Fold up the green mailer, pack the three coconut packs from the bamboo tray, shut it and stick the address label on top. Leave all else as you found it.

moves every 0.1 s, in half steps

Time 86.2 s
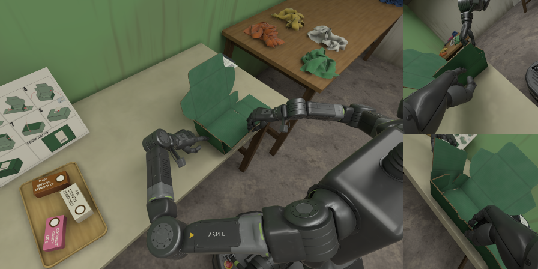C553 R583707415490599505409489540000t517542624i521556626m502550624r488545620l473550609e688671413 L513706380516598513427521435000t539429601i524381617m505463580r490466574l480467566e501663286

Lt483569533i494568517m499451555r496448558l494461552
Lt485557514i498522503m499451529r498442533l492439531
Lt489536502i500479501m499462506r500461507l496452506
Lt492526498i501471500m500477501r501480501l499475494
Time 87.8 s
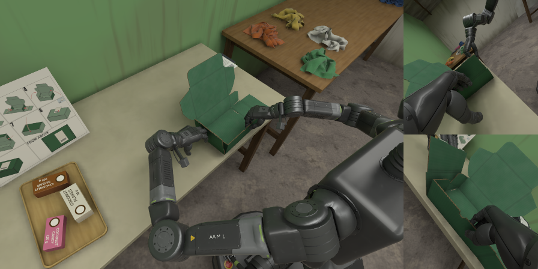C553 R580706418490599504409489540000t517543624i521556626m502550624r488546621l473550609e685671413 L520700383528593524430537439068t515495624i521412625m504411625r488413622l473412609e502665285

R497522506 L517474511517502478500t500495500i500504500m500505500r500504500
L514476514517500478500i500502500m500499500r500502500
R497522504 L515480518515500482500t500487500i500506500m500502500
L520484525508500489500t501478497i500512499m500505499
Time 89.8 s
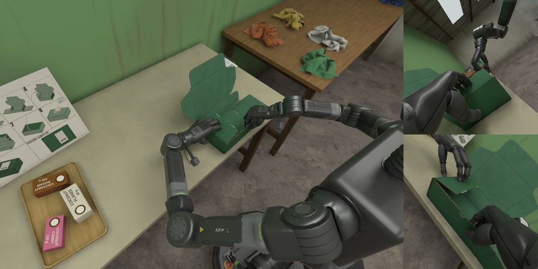C553 R580706418491599505409489540000t517543624i521556626m502550624r488546621l473550609e684671414 L535702400548576543441565451068t515490624i521410625m504405625r488413621l473414609e512679296

Li499508501m499516500r499503500
L505538505i499510500m499518500
Li499511500m499520499r499504500
Li500512500m500522499r500504500
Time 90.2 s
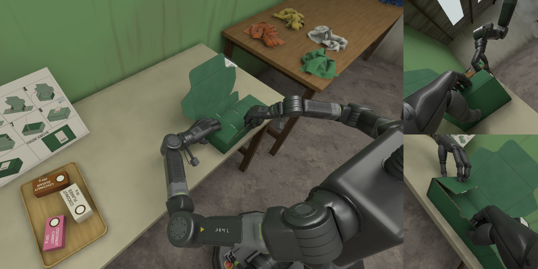C553 R580706418490599505409489540000t517543624i521556626m502550624r488546621l473550609e684671414 L536702400549576543442565452066t515490624i521412625m504407625r487415621l473414609e512679297

Li500512500m500522499r500504500
Li500512500m500524498
Li500512500m500524498
Li500512500m500525497
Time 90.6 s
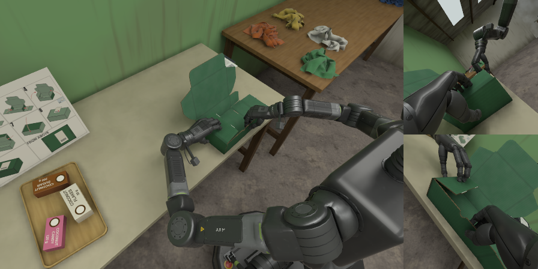C553 R580706418490599504409489540000t517543624i521556626m502550624r488546621l473550609e684671414 L536702400549575543442566452064t515490624i521414625m504409626r487417621l473414609e512679297

Li500512500m500526497
Li499512500m500527496
R499520504t502525488i499485494m502494497r501499499 Li499513500m500528496
R499516504t500504498i500497499m500499499r500499500 L500538502m500528495r500499500
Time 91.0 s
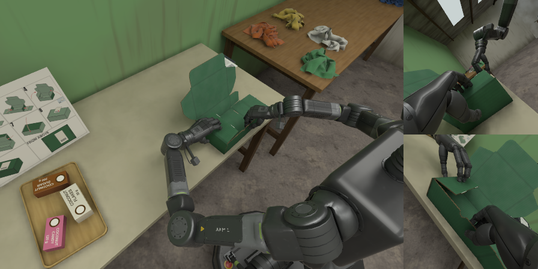C553 R580706418490599504409490540000t518543624i522556626m503551624r488546621l473550609e684671414 L536701400550575543442566452063t515490624i521415625m504411626r487418621l473414609e512679297

R499512504t500499500i500501500m500501500r500501500l500501500 L498534502m500529495r500498500
R500508502t500499500i499501500m499501500r500501500l500502500 L498530500m500529494
R500502502t499498500i500501500m500502500r500502500l500503500 L496528499
R500492502t499498500i500502500m500502500r500503500l500503500e499490506 L494524497m500528494
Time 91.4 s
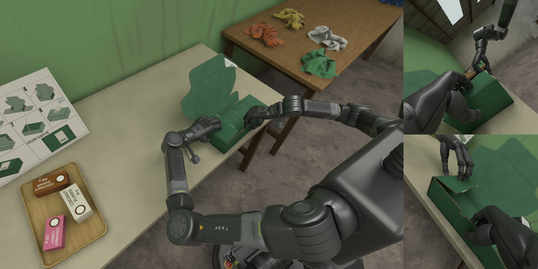C553 R580707418492600504409491540001t518540624i522559626m502553624r488548621l473552609e684671414 L537700401549576542441564452058t515490625i521419626m504416625r487416621l473414609e512679297

R498488502t499492500i500506499m500509500r500511501l500510500 L492522497m500527494
R498484502t498487500i499512498m501513500r500516501l499514500 L492520497491500507500i499506500
R498476502t498484500i499514499m501515500r500519501l500517500 L492518497m500523494
R498454502t499483500i500516500m501516501r500518500l500517500 Li500501499
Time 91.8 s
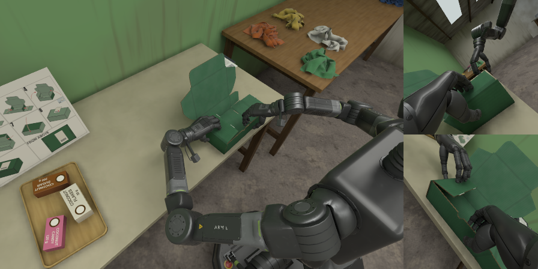C553 R580702418492600504409491540030t515525624i521573625m503568624r488567622l472569609e684669415 L536700401548578541440563451053t515490625i520423626m504422624r487416621l473414609e511678297

R497436506t499485500i500512500m501515501l500513500 Li500499499m500518495
R500428516500502502500i500505500r500511500l500510500 Li501498500m500516496
R501424535501504504500l500506500 Li501495500m500515496
R504422553503506507500r500504500 Li501494500m500514497
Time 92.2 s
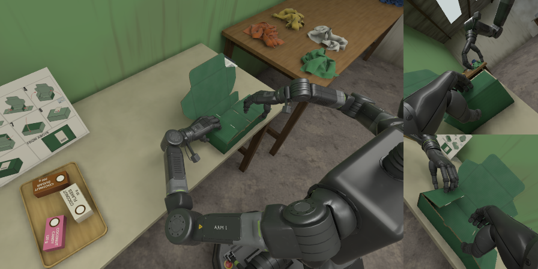C553 R580686424489599505410488542052t515513624i521580625m504580625r487580622l472582609e682663419 L536700401548578541440563451055t515490625i521420625m504422624r487416621l473414609e511678297

R504420565505508509500 Li500495500m501513497
R504420569505508509500 L494520497m501512498
R500422571505508509500 Lm500512498
R489430573503506507500e487464516 Lm500511499
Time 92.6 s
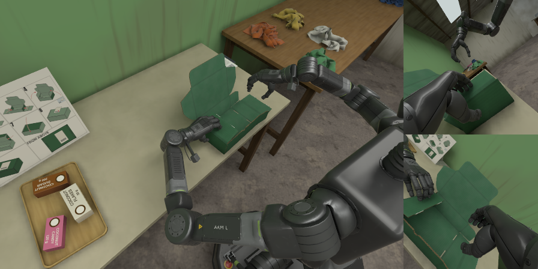C553 R580669439483598509413481546052t515513624i521580625m504580625r487581622l472583609e683656422 L536700401548578540440563451057t515490625i521416625m504421624r487416621l473414609e511677297

R475440575503504505500 Lm500510499
R454450576
R440460578 Lm500509500
R436466577 Lm499509500
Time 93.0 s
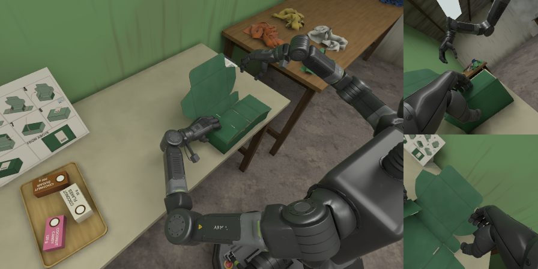C553 R570658456482598510414480547052t515513624i521580625m504580625r487581622l472583609e672649425 L536700401548578540440562450058t515490625i521416625m505419625r487416621l473414609e511677297

R438476574 Lm499508500
R442500564 Lm499508500
R447522555502502502500 Lm499507500
R455538544
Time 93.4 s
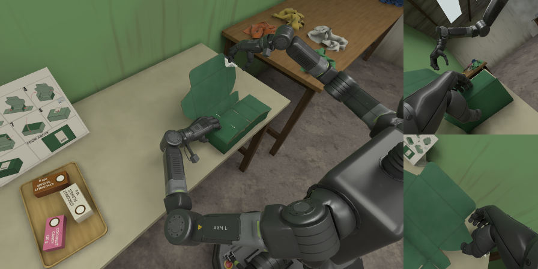C553 R558659469482598510414479547052t515513624i521580625m504581625r487581622l472583609e656645426 L535700400548578540440563451058t515490625i521416625m504418625r487416621l473414609e511677297

R467546531 Lm499507500
R486556514 Lm499506500
R504556501
R516542488500500500500
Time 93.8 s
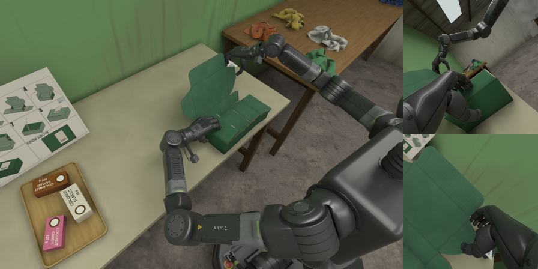C553 R556670471482598510415479548052t515513624i521580625m504581625r487581622l472583609e653650424 L535700400548578540440563451059t515490624i521416625m504418625r487416621l473414609e511678297

R523522481 Lm499506501
R528506476e540508502
R531498470 Lm498505501
R531494470
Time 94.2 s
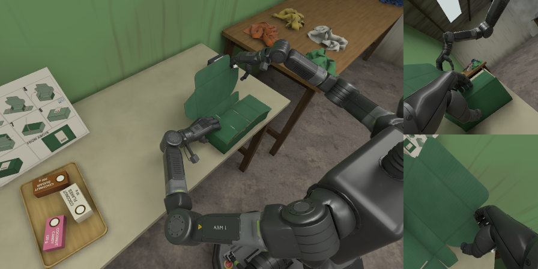C553 R562671466481598510415479548053t515513624i521581625m504581625r487581622l472583609e661652424 L535701400548578540439562450059t515490624i521416625m504418625r487416621l473414609e511678297

R530492472 Lm499504501
R530492472
R530492472
R528494476 Lm500502499
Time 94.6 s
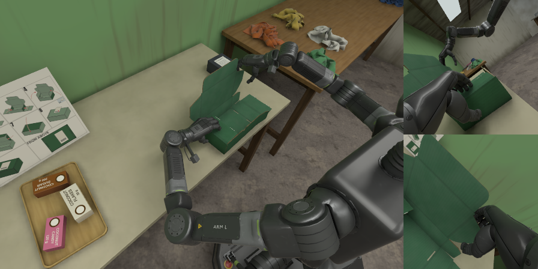C553 R568670460482598510415479548053t515513624i521581625m504581625r487581622l472583609e668653424 L535702401547579539439561450058t515490624i521416625m503419626r487416621l473414609e511678297

R526498478
R524500477 Lm500501499
R524498477
R524498477 Lm500501500
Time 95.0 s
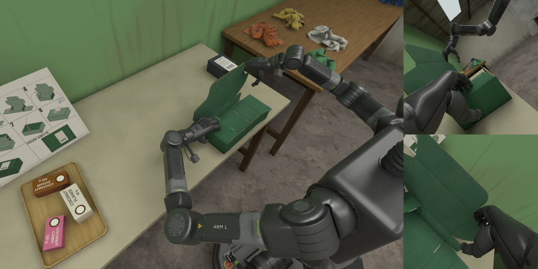C553 R573670455482598510415479548053t515513624i521581625m504581625r487581622l472583609e674654424 L535702401547579539439561449059t515490624i521416625m503417625r487416621l473414609e511677297

R521500481 Lm500501500
Lm500501500
hold
Lm500501500
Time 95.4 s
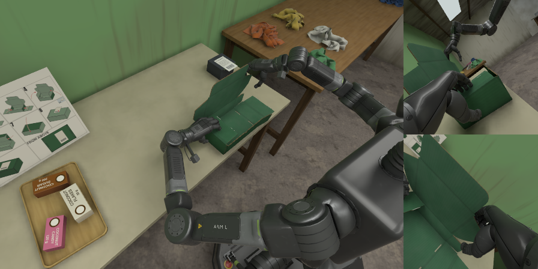C553 R575670454482598510415479548053t515513624i521581625m504581625r487581622l472583609e677655423 L535702401547579539439561449059t515490624i521416625m504417625r487416621l473414609e511677297

hold
Ri501498500
Ri501498501 Lm500501500
R501498496
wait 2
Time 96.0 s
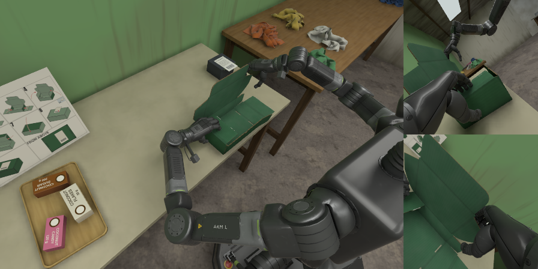C553 R575670453482598510415479548052t515513624i521580626m504581625r487581622l472583609e677655423 L535702401547579539439561449060t515490624i521416625m504416625r487416621l473414609e511677297

R495498503 L500502498498504502500
R491498509i500499499 L500504500498506502500
R489498508 L502508500500508500500m501501500
R493498507 L502512500500506500500
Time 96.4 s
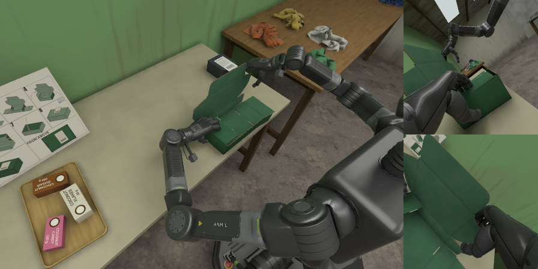C553 R573670455482598510415479548052t515513624i521579625m504581625r487581622l472583609e675655423 L535703401549579537437561452060t515490624i521416625m504416625r487416621l473414609e511677299

R495498503 L502514500
Ri499501500 L502518498
L503520496
L501520496
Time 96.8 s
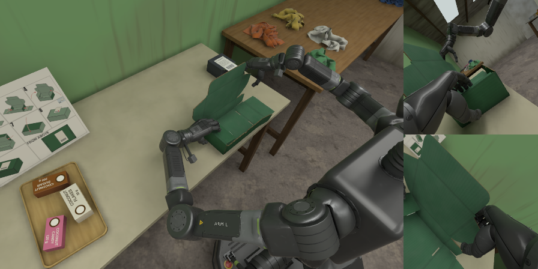C553 R572670455482598510415479548052t515513624i520580625m504581625r487581622l472583609e674655423 L535706401549579537437561452061t515490624i521415625m504416625r487416621l473414609e512678300

hold
L501510496i500502501
Ri501501500 Li500503501m499502501
hold
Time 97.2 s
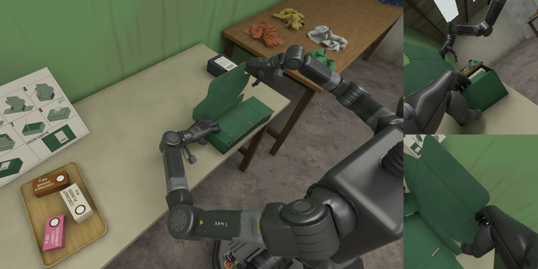C553 R572670456482598510415479548052t515513624i521580625m504581625r487581622l472583609e674655423 L535707401549579537437561452061t515490624i521414626m504415625r487416621l473414609e512679300

Li500504500
Lm500502500
L502504498497500504500t500496500i500498500m500501500r500505500l500505500
L504502503495500509500t500495500l500506500
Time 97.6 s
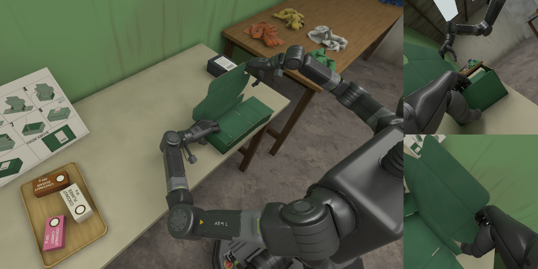C553 R572670456482598510415479548053t515513624i521580625m504581625r487581622l472583609e674655423 L536707401548580536436560452059t515489625i521414626m504416626r487418621l473417609e512679300

L505498507492498513500r500505500l500506500
L505496509492498515500t500496500i500498500r500499500l500506500
L503496509492498515500t500496500l500506500e487478508
L505496509492498515500t500496500i500498500l500506500
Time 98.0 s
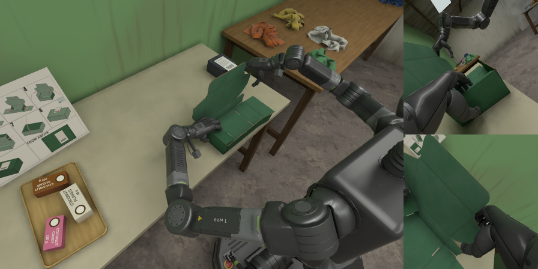C553 R572670456482598510415479548053t515513624i521580625m504581625r487581622l472583609e674655423 L536706403539586532431550448055t515483625i521412626m504416626r487418621l473425609e510675302

L505494509494498515500t500496500i500498500l500505500
Ri500500501 L507494509494498513500t500496500i500498500l500505500
L507496507494498513500i500498500l500505500
L505498507494498515500t500497500i500498500l500505500
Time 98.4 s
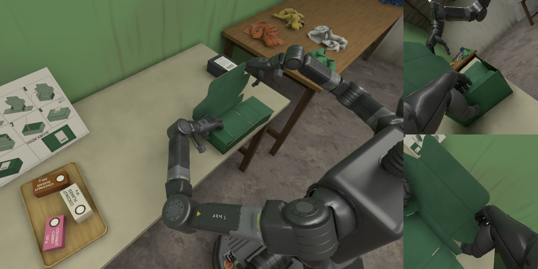C553 R572670456482598510415479548053t515513624i521581626m504581625r487581622l472583609e674654423 L537706405529591528427540445054t516481625i521409626m504416626r487418621l472432609e509672304

L503500507494498513500t500496499i500501500m500502500l500484500
L501504504496500514500t500493499i500502500
Ri500500499 L500508502496500514500t499494499
L498508500496498514500t499494499i500502500m500503500l500497500
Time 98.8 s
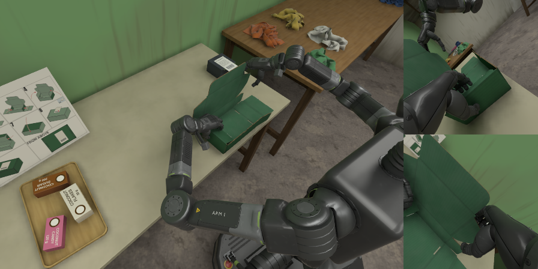C553 R572670456482598510415479548053t515513624i521580626m504581625r487581622l472583609e674654423 L537707406520595525424531443049t516477624i521411626m504416626r487418621l472415609e508669306

L498510500498498514500m500503499r500501500
L498512500498498514500l500501500
L498512502496498514500i500501500m500504500
L498512500496498516500m500503500
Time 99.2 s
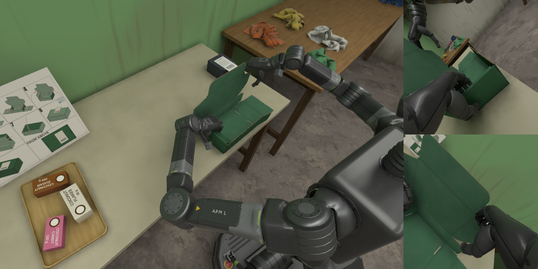C553 R573670456482598510415479548053t515513624i521580625m504581625r487581622l472583609e674654423 L536709406510597523422522441046t516475624i521412626m504418625r487419621l472416609e507668306

L496510499498498516500t499498500
L496510497498498514500i500501500m500503500r500501500l500501500
Ri500499500 L494510497498498514500t499498500
L494510497498496516500i500501500m500503500l500501500
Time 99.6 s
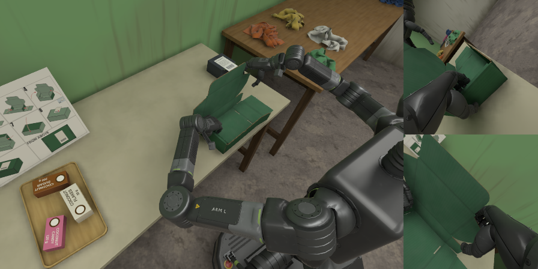C553 R572670456482598510415479548052t515513624i521580625m504581625r487581622l472583609e674655423 L535711406499598522421512440043t515473624i521413626m504419625r487420621l472417609e506666307

L495510495498496516500t500497499l500501500e493488503
L495510495498496514500i500502499r500501500l500501500
L494510497502496516500i500502500
L497506495509494520500t500499500i500501500m500502500l500501500
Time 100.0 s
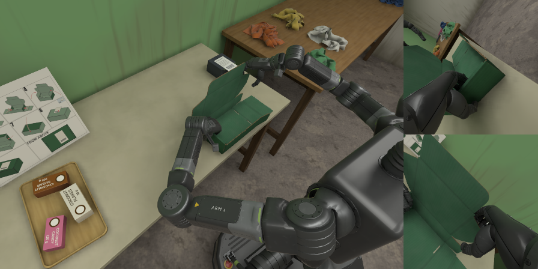C553 R572670456482598510415479548052t515513624i521580625m504581625r487581622l472583609e674655423 L533714406486597522422503437039t515471623i521415626m504420625r487420621l472418609e505665307

Ri500501500 L499502496514494516500t500499500i500501500m500503500l500502500
L501502496509496509500t500498500r500501500
L500500498504500503500t501497500i500502500
Lt501495499i500502500m500503500
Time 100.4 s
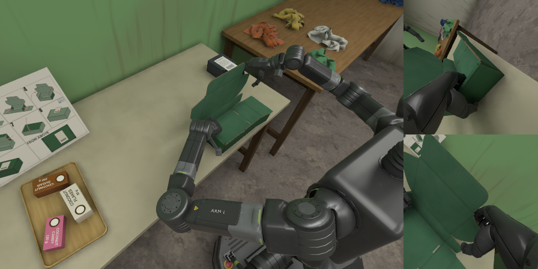C553 R572670455482598510415479548053t515513624i521581625m504581625r487581622l472583609e674655423 L533714406480594527423502436037t515470623i521416625m504421625r487421621l472420609e505665304

Ri500499500 L500500498500500500500t501494499i500503500m500504500r500501500
Lt501493499i500504500m500504500l500501500
Lt501492498i500504500m500505500r500502500l500502500
Lt501491498i500504500m500505500l500502500
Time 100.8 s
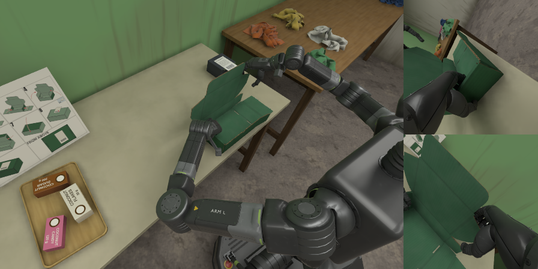C553 R572670456482598510415479548053t515513624i521580625m504581625r487581622l472583609e674655423 L533714406480594527423502436031t515467623i521419626m504423625r487423621l472421609e504665304

R502498498 Lt501490497i500505499m500506499r500502500l500502500
Lt501490497i500505499m500507498r500502500l500502500
Lt502490497i500505499m500507498r500502500l501503500
Lt502489497i500505500m500507499r500502500
Lt502488497i500506500m500508499r500503500
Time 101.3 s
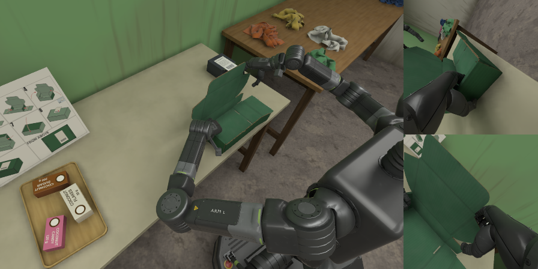C553 R573670456482598510415479548052t515513624i521580625m504581625r487581622l472583609e674655423 L533714406480594527423502436025t515464622i521422625m504426625r487425622l473425609e505665304

Lt502487496m500508498l500501500
Lt502485495i500508499m500509498r500503500l500502500
Lt502483494i500508499m500509498r500503500
Lt502482493i499509498m500510497
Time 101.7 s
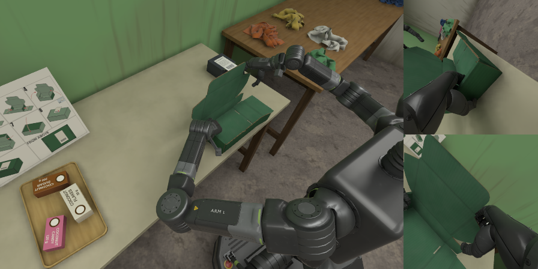C553 R573670456482598510415479548052t515513624i521580625m504581625r487581622l472583609e675655423 L533714406480594527423502436023t515463623i521424625m504427626r487429621l473427609e505665304

Lt502481493r500503499l500501500
Lt502480492i500510498m501511497r500503499
Lt503479491
Lt503478490i500511498m501512496l500501500
